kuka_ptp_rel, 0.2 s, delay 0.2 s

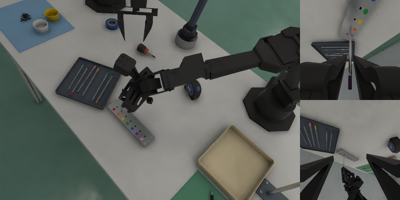R joints 63 2 106 -17 40 28, 306 -72 169, 41 40 -82, -70 71 -1, 66. L joints 38 32 71 28 48 -51, 493 43 119, 18 -58 -79, 96 27 2, 13. Camera 785 295 713, -48 -25 -84, -63 77 14

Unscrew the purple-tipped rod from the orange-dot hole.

L: PTP_REL {A1 -1.66, A2 7.23, A3 -14.24, A4 2.81, A5 14.53, A6 -9.19}
